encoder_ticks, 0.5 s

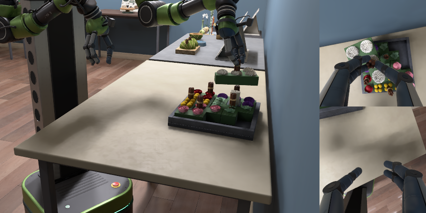R joints -28 -15 136 26 -97 105, 364 -55 176, 33 -9 -94, 23 -96 17, 49, tips 0 -34 146, 12 33 147, -12 32 146. L joints 7 28 85 32 -88 97, 707 260 195, 31 18 -93, 29 -95 -9, 8, tips 0 12 143, 12 -13 146, -12 -14 146. Torso joints 685. Base. Camera 1327 -655 435, -69 63 -36, 67 74 3
1735,1879,3592,2346,939,3245,49,0,-34,146,12,33,147,-12,32,146,2128,2364,3015,2408,1049,3154,8,0,12,143,12,-13,146,-12,-14,146,685,0,0,2048

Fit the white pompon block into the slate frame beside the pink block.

1734,1878,3593,2346,939,3246,49,0,-33,145,12,34,147,-12,32,146,2010,2504,2739,2426,1126,3036,0,0,-10,131,12,10,135,-12,9,135,685,0,0,2048
